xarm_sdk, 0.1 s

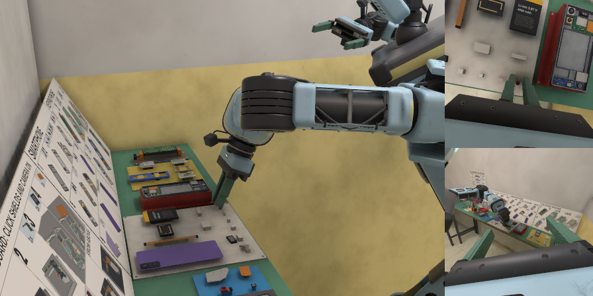R 322 -291 361, 54 84 -7, 79 -48 37, 110. L 541 157 26, 37 22 -90, 51 -86 -1, 17. Base. Camera 195 1258 501, 28 -92 -29, -96 -28 -4
right.set_servo_cartesian([322.4, -291.1, 361.4, 100.8, -68.0, 137.0])
right.set_gripper_position(850)
left.set_servo_cartesian([541.5, 157.3, 25.6, -179.6, -25.5, 30.3])
left.set_gripper_position(131)
base.move(0.0, 0.0, 0.0)

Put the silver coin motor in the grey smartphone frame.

left.set_servo_cartesian([541.4, 157.3, 25.7, -179.6, -25.5, 30.2])
left.set_gripper_position(69)
base.move(0.0, 0.3, 0.0)
